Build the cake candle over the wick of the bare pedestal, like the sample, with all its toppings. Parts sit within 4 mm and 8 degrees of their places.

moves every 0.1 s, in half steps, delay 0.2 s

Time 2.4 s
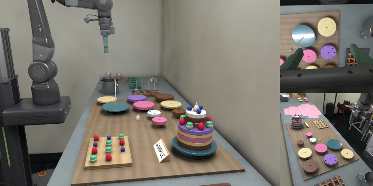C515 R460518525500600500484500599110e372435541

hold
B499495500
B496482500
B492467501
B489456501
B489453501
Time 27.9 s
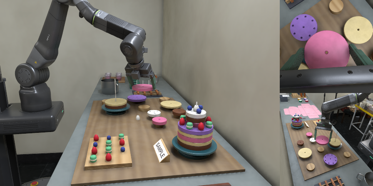C515 R505552500522585548591500459103e421450503

R421438486
R409456484
R403476485
R407494485
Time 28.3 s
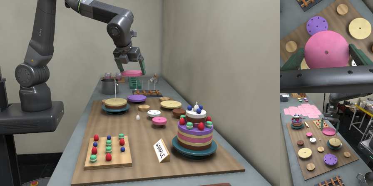C515 R487537497522585548591499459103e403442504

R433514489
R462528494
R484522499
hold
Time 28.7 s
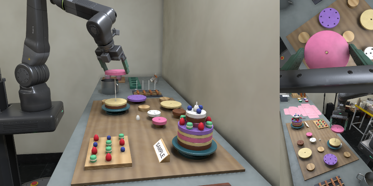C515 R474541495522585548591500459103e394439505

hold
hold
R500510500
R502522500
R502528500
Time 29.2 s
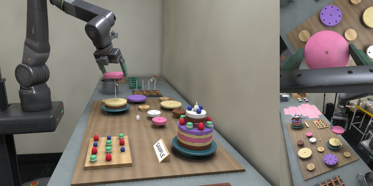C515 R474543494521585548591500459103e395439505

R500532500
R498544502
R498556502
R498564500
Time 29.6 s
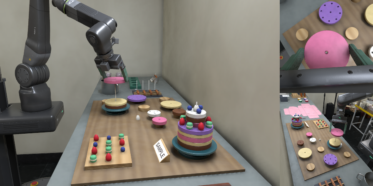C515 R474552495521585548591500459103e400441503

R498564500
R498558502
R498552502
R498540502
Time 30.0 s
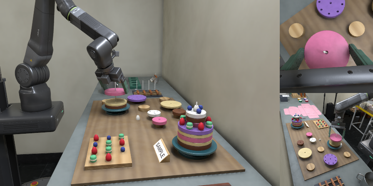C515 R474566494521585548591500459103e409445500

R498526500
R498510500
R498502502
hold
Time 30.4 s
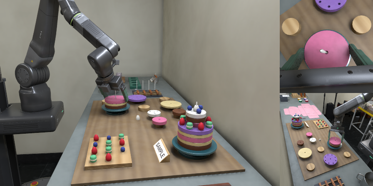C515 R474571494521585548591500459103e413447498

hold
R498500502500500500510
hold
hold
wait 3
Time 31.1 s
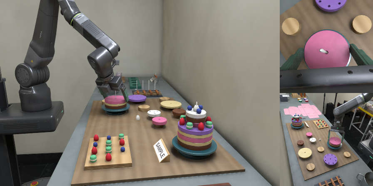C515 R474571494521585548591500459110e413447498

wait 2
R500470502
R500440502
R502414502
R511404504
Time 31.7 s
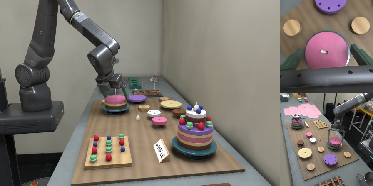C515 R475565494521585548591500459110e409445499

R537412507
R565434513
R586474517
R598508518
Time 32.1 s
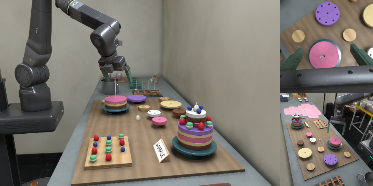C515 R483546496521585548591500459110e403442503

R600530518
R598538518500500498500
R596540517
R596540517
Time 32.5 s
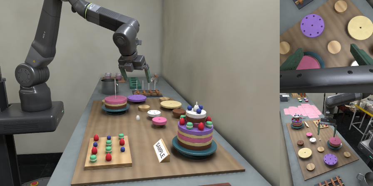C515 R505551499521585548591501460110e420450502

R596542519
R594544519
R591546516
R585548515
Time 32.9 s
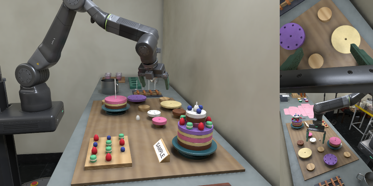C515 R527561503521585548591501460110e438462502

R563546511
R538540506
R514522503
hold
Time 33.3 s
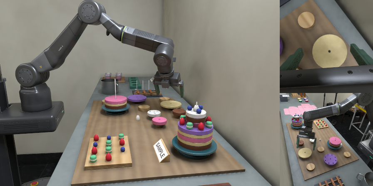C515 R541571506521585548591501460110e450475503

hold
hold
hold
hold
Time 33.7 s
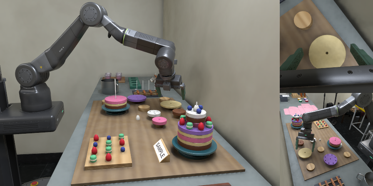C515 R541572506521585548591500459110e451475503

R498518502
R498536502
R498538500
R498528500
R498514502
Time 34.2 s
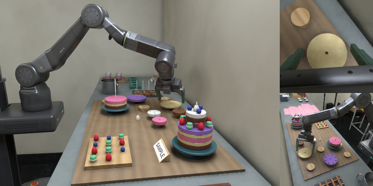C515 R541578506521585548591500459110e453478502

hold
hold
hold
R498498500500500500486
hold
